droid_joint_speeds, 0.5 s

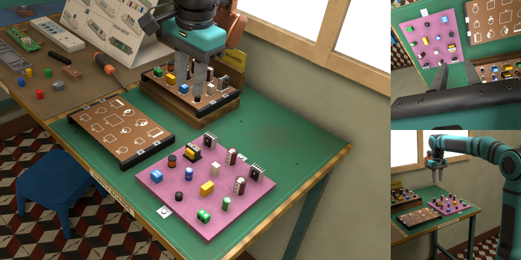R joints -1 -2 98 0 83 0, 638 15 182, 0 0 -100, -3 100 0, 34. Camera 219 -410 561, 56 53 -63, 73 -68 7

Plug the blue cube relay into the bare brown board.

[0.02, -0.08, 0.17, 0.00, -0.09, -0.02, 0.69]
